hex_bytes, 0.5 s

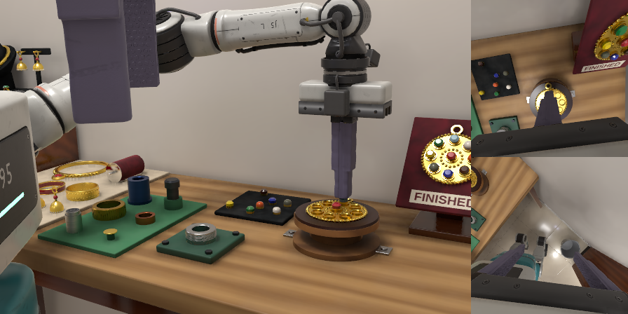R -63 28 301, 0 100 0, 5 0 -100, 128. L 160 253 784, 1 100 0, 87 0 -50, 0. Base. Camera 331, -1 24 97, 100 3 0

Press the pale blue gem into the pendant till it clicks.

8008008008008008000007FD7FE8C9800800800FFF800800800
